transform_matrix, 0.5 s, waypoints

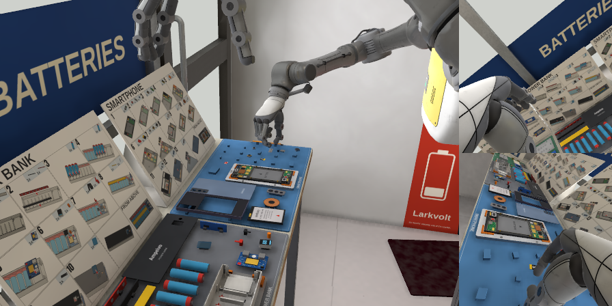R 516 -218 896, -13 11 -99, 50 86 3, 6, tips 17 35 122, 18 67 124, 7 47 80, -10 43 71. L 483 505 1346, 0 0 -100, -100 0 0, 104, tips 9 10 133, 25 -112 135, 6 -113 135, -11 -113 131. Base. Camera 299 1016 1464, 25 -87 -43, -96 -27 -1
right matrix: -0.854 0.504 -0.130 0.516 0.492 0.863 0.112 -0.218 0.168 0.031 -0.985 0.896; gripper: 0.006; thumb: 0.017 0.035 0.122; index: 0.018 0.067 0.124; middle: 0.007 0.047 0.080; ring: -0.010 0.043 0.071
left matrix: 0.000 -1.000 -0.002 0.483 -1.000 0.000 -0.002 0.505 0.002 0.002 -1.000 1.346; gripper: 0.104; thumb: 0.009 0.010 0.133; index: 0.025 -0.112 0.135; middle: 0.006 -0.113 0.135; ring: -0.011 -0.113 0.131
base: 0.000 0.000 0.000

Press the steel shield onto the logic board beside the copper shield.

right matrix: -0.946 0.281 -0.159 0.503 0.272 0.959 0.074 -0.252 0.174 0.027 -0.984 0.890; thumb: 0.017 0.034 0.123; index: 0.019 0.066 0.123; middle: 0.006 0.047 0.081; ring: -0.011 0.043 0.071
left matrix: 0.001 -1.000 0.000 0.483 -1.000 -0.001 -0.001 0.506 0.001 0.000 -1.000 1.345
